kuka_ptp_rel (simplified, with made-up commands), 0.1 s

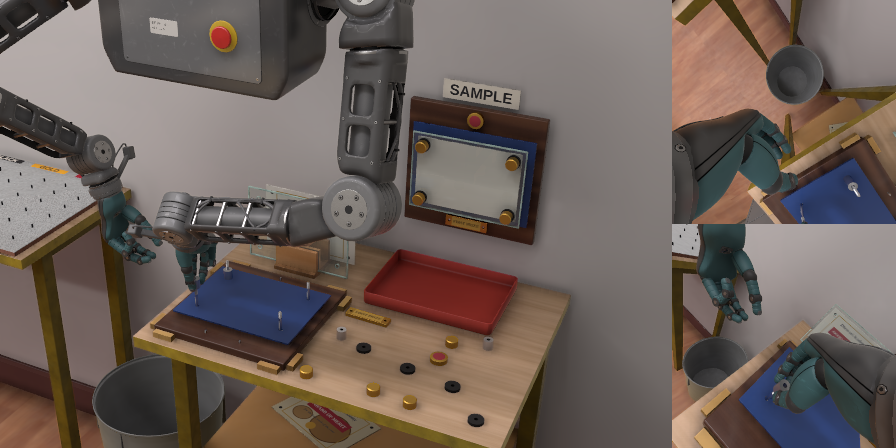R joints -19 11 -86 91 -57 -72 85, 31 101 87, 2 1 -100, 97 25 2, 11, tips 15 33 124, 23 58 126, 6 59 125, -10 42 56. L joints -58 40 -5 115 49 -45 95, 89 240 94, -1 -86 -50, 1 -50 86, 30, tips 15 -24 125, 24 -69 125, 6 -70 126, -10 -40 66. Torso joints 611. Base. Camera -1231 -764 1025, 80 36 -47, 42 -91 1

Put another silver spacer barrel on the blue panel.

R: PTP_REL {A1 0.13, A2 -0.47, A3 0.06, A4 -1.49, A5 -0.19, A6 0.63, A7 0.86}
R: GRIP(0.0)
L: GRIP(30.1)
